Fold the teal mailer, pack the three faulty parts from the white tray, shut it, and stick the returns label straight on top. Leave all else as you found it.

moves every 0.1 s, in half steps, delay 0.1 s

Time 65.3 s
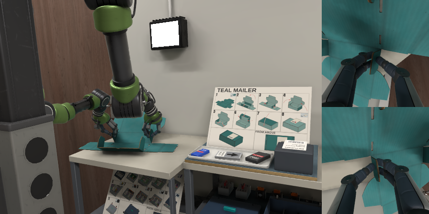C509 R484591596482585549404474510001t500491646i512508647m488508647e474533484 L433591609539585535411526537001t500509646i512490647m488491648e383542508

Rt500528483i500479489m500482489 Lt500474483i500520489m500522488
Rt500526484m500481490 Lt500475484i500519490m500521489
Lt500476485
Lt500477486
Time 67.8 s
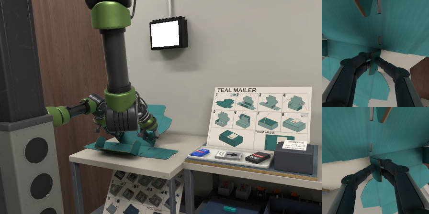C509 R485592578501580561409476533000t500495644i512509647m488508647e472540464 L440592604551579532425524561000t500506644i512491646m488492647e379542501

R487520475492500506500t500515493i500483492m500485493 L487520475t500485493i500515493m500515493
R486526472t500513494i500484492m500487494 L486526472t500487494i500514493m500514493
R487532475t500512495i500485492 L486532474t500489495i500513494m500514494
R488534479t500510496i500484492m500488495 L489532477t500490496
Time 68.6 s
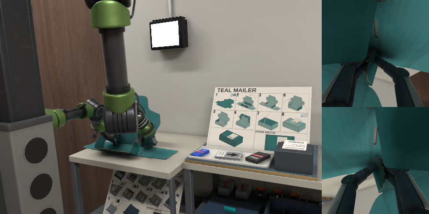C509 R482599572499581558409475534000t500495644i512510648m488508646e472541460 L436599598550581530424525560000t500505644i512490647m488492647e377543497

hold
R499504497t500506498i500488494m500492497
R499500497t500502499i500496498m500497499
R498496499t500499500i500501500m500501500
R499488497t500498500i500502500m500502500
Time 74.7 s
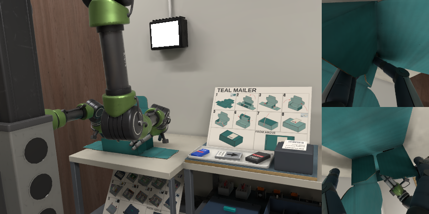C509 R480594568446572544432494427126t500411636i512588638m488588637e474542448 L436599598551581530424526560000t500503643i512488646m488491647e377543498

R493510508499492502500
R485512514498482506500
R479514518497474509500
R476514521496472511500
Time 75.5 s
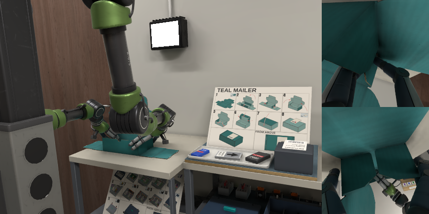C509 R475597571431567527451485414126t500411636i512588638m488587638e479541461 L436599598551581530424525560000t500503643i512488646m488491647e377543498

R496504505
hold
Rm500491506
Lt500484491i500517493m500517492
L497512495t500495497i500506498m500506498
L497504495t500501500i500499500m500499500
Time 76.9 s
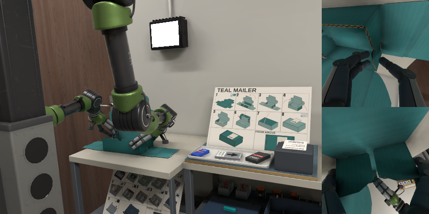C509 R474597572429566524455484412126t500409635i512588638m488585639e479540463 L433587596550582529424525560022t500518645i512478647m488481647e376543495

Rt500503502m500495503 L438474521475506492500i500493500
L431494530467508491500
Rm500494503 L425508534463508490500
L425510536462508487500t500501500
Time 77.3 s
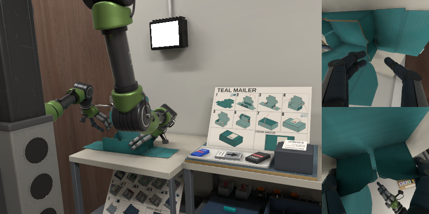C509 R474597573429567524454484412126t500410636i512588638m488587639e479540463 L424581599554583516427536558042t500530646i512471647m488471647e378543500

Rm500495503 L425512536462508487500
Rm500495503 L425512536462508487500
L425512534461508489500
L430510531463508490500
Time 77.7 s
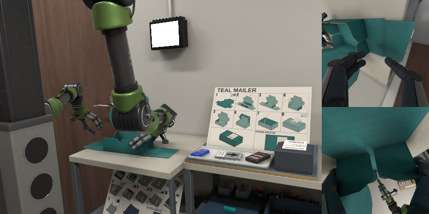C509 R474597573430567525454484413126t500411636i512588638m488587638e479540463 L410583605561579493434555551043t500531646i512470647m488471647e378541515

L451506521477506494500
Rm500495502
L494500500498502499500
Rm500496502 L501498498500500500500
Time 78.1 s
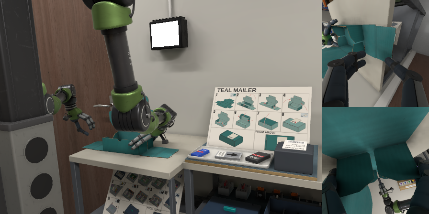C509 R474597573430567524454484413126t500411636i512588638m488588638e479540463 L401584610564573478439566543043t500531646i512470647m488471647e376537528

hold
L501504498
L501534496501498503500
Rm500497502 L502568494503498505500
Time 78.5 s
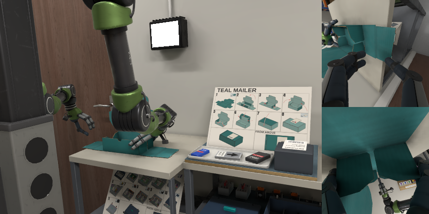C509 R474597573430567525454484412126t500411636i512588638m488587638e479540463 L401584610564573478439567543043t500531646i512470647m488471647e376537528

L500594494503498505500
Rm500497502 L504594493503498505500
L525564483
Rt500502502m500497503 L544524475
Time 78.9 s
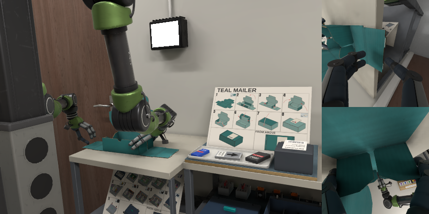C509 R474597573430567525454484412126t500411636i512588638m488588638e479540463 L401599609563575479437565543043t500531646i512470647m488471647e376537527

L542478474503498503500
L532448481
Rm500495503 L527436484
L532438481499500497500
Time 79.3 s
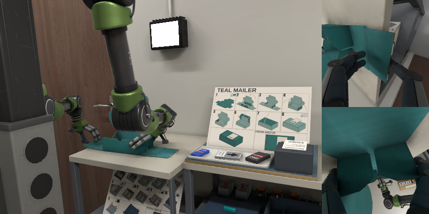C509 R474597573430567525454484413126t500410637i512588638m488590637e479540463 L408598606561577481435563543043t500531646i512470647m488471647e378539523

Rt500503501 L539438479495502490500
Rm500495503 L539438479492502485500
L541440478494502487500
L544444477495502490500
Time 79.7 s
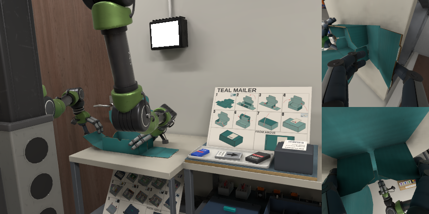C509 R474597573430567525454484412126t500411637i512588638m488589637e479540463 L414587602565573479438566542044t500532646i512470647m488471647e379539521

Rm500494503 L549448472
Rt500501501 L552452471t500498499
L555456468
L560460467t500498499
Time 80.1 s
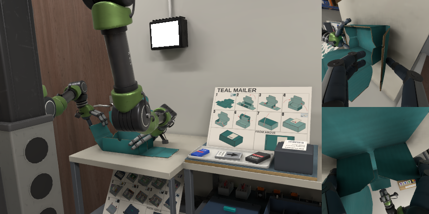C509 R474597573430567524454484412126t500412637i512588638m488588638e479540463 L422578598567570477441570541044t500532646i512470647m488471647e380540519

L562468466t500498500
Rm500495502 L564476467
Rt500501500 L565486465t500498500
L556494470
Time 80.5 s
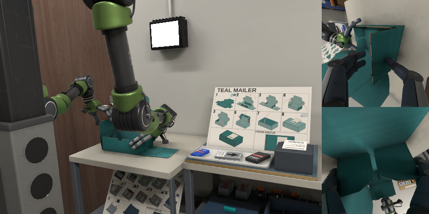C509 R474597573430567524455484412126t500411637i512588638m488588638e479540463 L433572592567570477441570541044t500531645i512470647m488471647e382540517

L507496498500500500500t500498500
Rt500501500m500501500 L451496532t500495500i500503500m500503500
Rt500501501i500498501 L409494558501500503500t500498500i500502500
Rm500502499 L392494565t500499500i500502500
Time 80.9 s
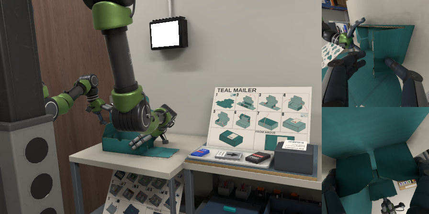C509 R474597573430567525454484412126t500410636i512588638m488587637e479540463 L436571592567571477441569541042t500529645i512470647m488471647e383540517

L390498564503500505500t500499500i500503500m500503500
Ri500499500m500499501 L392504563503498505500
L397518562506498508500t500498500
Ri500501500m500497502 L400532559506498513500t500499500i500499500m500499500
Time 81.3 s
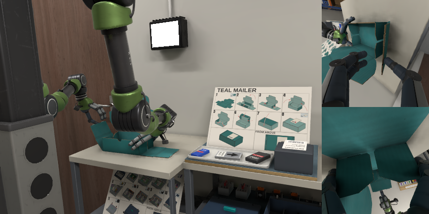C509 R474597573430567525454484412126t500410636i512588638m488591636e479540462 L417571604566572478439568542037t500528645i512474646m488475647e380538525

L411550550508498515500i500499500
L429564542508498515500
L457580528509496516500
Ri500498501 L487584515509496516500
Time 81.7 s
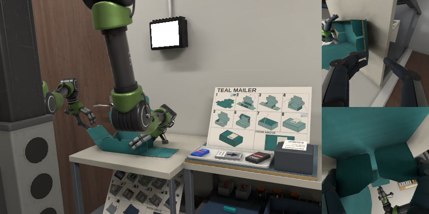C509 R474597573430567525454484412126t500410636i512590637m488590636e479540462 L400579614560578481434562543036t500527645i512473646m488474647e377536531

L523562493504498506500
L549530479497502495500
L545508479496502492500
hold
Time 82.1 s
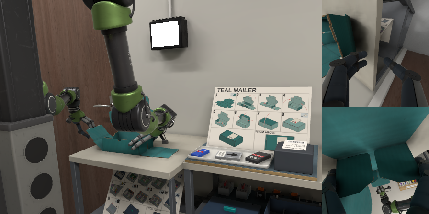C509 R474597573430567525454484412126t500410636i512589637m488590636e479540462 L402591615557580484431558544037t500527645i512473646m488474647e378537529

hold
hold
hold
L516484489496500492500
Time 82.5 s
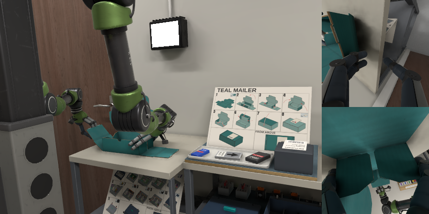C509 R474597573430567525454484412126t500410636i512589637m488590636e479540462 L405591613559579483433560544037t500527645i512473646m488474647e378537529

L534470482494502487500
L546462475494502485500
L551460475
L551464475497500495500
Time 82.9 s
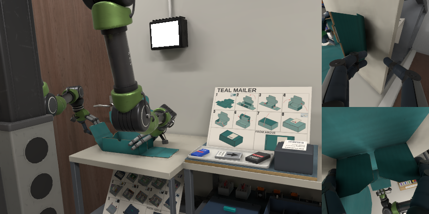C509 R474597573430567525454484412126t500410636i512589637m488590636e479540462 L411586610563575480437565542037t500527645i512473646m488474647e379537528

L554466476
L557476475500500500500
L560484472501500503500
L559492469504500508500
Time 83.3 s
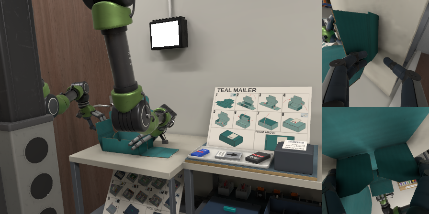C509 R474597573430567525454484412126t500410636i512589637m488590636e479540462 L421581606564574480437566542037t500527645i512473646m488474647e381538526

L557496469505498510500
L555500468508498513500
L551506467511496518500
L541510472515496524500
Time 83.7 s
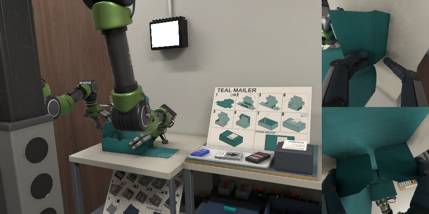C509 R474597573430567525454484412126t500410636i512589637m488590636e479540462 L431581601559579483433559544036t500527645i512475646m488474647e384539522

L533514477521494526500
L528522484529494527500i500496502
L525530489533492526500i500494502
L520536492534492524500i500493502
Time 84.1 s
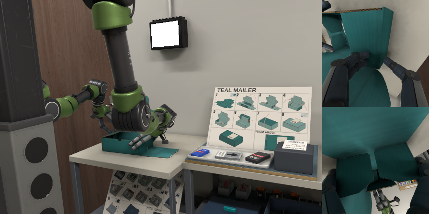C509 R474597573430567525454484412126t500410636i512589637m488590636e479540462 L436584598546589497423541548035t500527645i512477646m488474647e386540516

L513538494534490524500i500494502
L508540494534488524500
L506542494532488525500
L506548494529488527500i500501500
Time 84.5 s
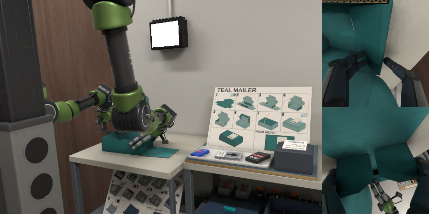C509 R474597572430567525454484412126t500410636i512589637m488590636e479540463 L439590598531593518415519549039t500527645i512469648m488474647e385541510

L506548496525488525500i500503500
L503534497518492516500i500504499
L501518498i500504499
Li500504499
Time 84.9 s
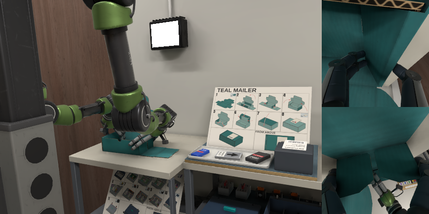C509 R474597573430567525454484412126t500410636i512589637m488590636e479540463 L439597597518593533411501545039t500528645i512471647m488474647e387541508

Li500504500
hold
hold
Li500503500
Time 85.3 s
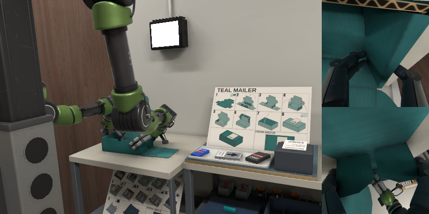C509 R474597573430567525454484412126t500410636i512589637m488590636e479540463 L439598597517593533411501545037t500528645i512473647m488474647e387541508

Li500502500m500503500
L496500501501500498500t500491498i500508498m500507498
L493500502502500494500t500481493i500516495m500515495
L491498501501500492500t500472488i500523492m500521493
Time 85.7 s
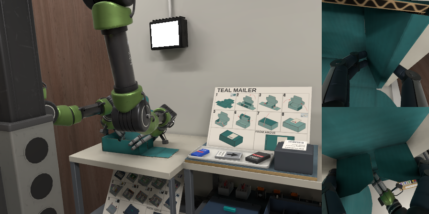C509 R474597573430567525454484412126t500410636i512589637m488590636e479540462 L439598597518593533411501545032t500525645i512475647m488478646e387541508

L491496501501500490500t500475489m500517494
Rt500501500 L494496500499500489500t500476490i500519494m500515495
L494496500501500490500i500518494m500515495
L494498500499500489500t500478490m500515494
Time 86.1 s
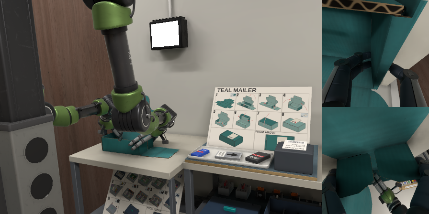C509 R474597572430567525455484412126t500410635i512589637m488591636e479540462 L437598598523591533411506545013t500517642i512486644m488487643e384542506

L496496501499500489500t500479491i500514495m500515495
L496496501499500489500t500480491m500513495
L496496501501500490500t500481492m500514495
Li500511496m500515494
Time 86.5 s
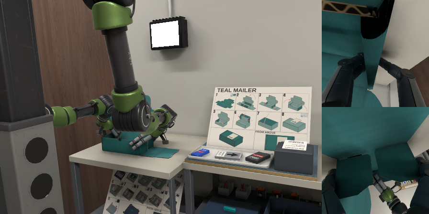C509 R474597572429566524455484412126t500410635i512590637m488591635e479540462 L436598598529590533411512545004t500511641i512491643m488490643e383542504

Lt500481491i500513495m500517492
Lm500518492
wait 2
L499498496514498496500t500485493i500510496m500513494
L499500496529496495500t500488496i500507498m500511496
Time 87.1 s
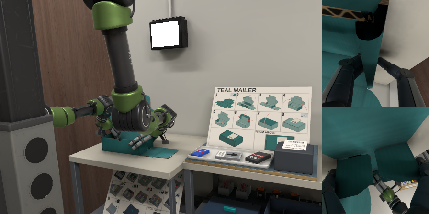C509 R474597572429567524455484412126t500410635i512589637m488591635e479540463 L436598599531589534412513545003t500511642i512491644m488490644e382542504

L498502493539496496500t500491497i500505499m500510496
L499502491544498496500t500492497i500503499m500509496
L499502491542498495500t500495499i500501500m500507497
L500502494540498494500
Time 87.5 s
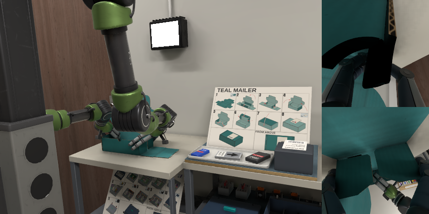C509 R474597572430567525455484412126t500410635i512589637m488591635e479540462 L436598599531580551411506545005t500512643i512490645m488490645e377543498

L499502496532498494500t500493498i500503500m500508497
L499502496523500493500t500496499i500501500m500505498
L499502496517500493500t500497499
L499502496515500492500t500496499i500501500m500505498
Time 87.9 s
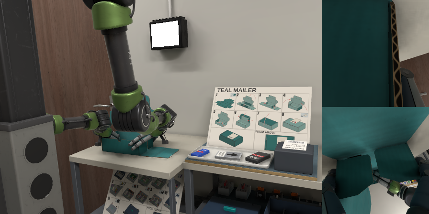C509 R474597572430567525454484412126t500410635i512589637m488591635e479540463 L436598598533567567411500545005t500512644i512490645m488490645e373542493

Lt500495498m500506497
Lt500493497i500502499
Li500503499m500506497
Lt500492497m500507497
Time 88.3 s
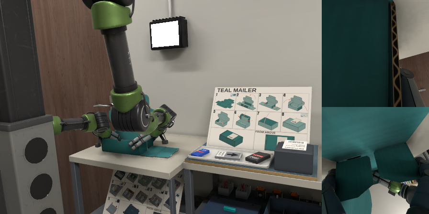C509 R474597572430567525454485412126t500410635i512589637m488591635e479540462 L436598598535563569411500545006t500513644i512490645m488491644e373542493

L499508497
hold
L499512497508498496500
L499518497510498495500
L499522497
L499526497i500505498m500504499
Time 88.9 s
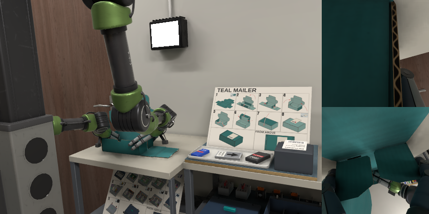C509 R474597572430567525454484412126t500410635i512589637m488591635e479540463 L436598598535563569411500545005t500513644i512490645m488491644e373542493

L499530497512498496500
L497532497515498494500
L497532497
hold
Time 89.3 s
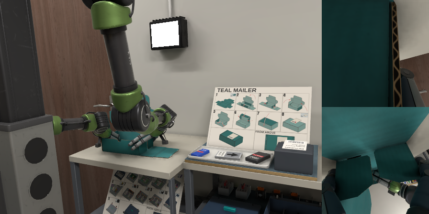C509 R474597572430567525454484413126t500410635i512589637m488591635e479540463 L436598598536564568411501546005t500513644i512491645m488491645e373542493

L497528497513500500500
L497522497512500502500
L497514497511500504500
L497506497
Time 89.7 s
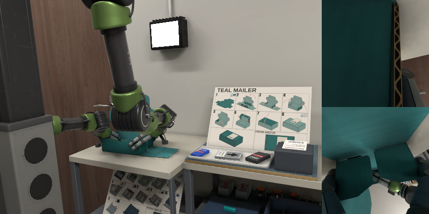C509 R474597572430567525454484413126t500410635i512589637m488591635e479540463 L436598598537564567411503546005t500513644i512491645m488491645e373542493

hold
L497504497
hold
L499506497509498497500
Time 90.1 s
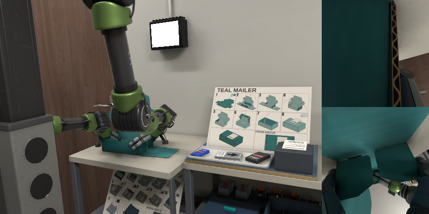C509 R474597572430567525454484413126t500410635i512589637m488591635e479540463 L436598598536564568411501546005t500513644i512491645m488491645e373543493

hold
hold
R515496488499500497500
R532490475499498496500
R542486463497498495500i500498501
